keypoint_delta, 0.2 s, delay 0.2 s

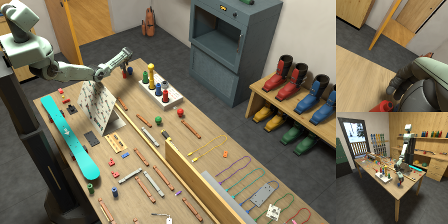R -365 1391 1882, 0 100 0, -34 0 94, 43, tips 20 25 148, 31 87 150, 8 87 150, -13 48 80. Base. Camera 2298, 0 71 71, 100 0 0

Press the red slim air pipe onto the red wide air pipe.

R499527500496501512505501488t499505500i500492500m500492500r500500500 B500500500
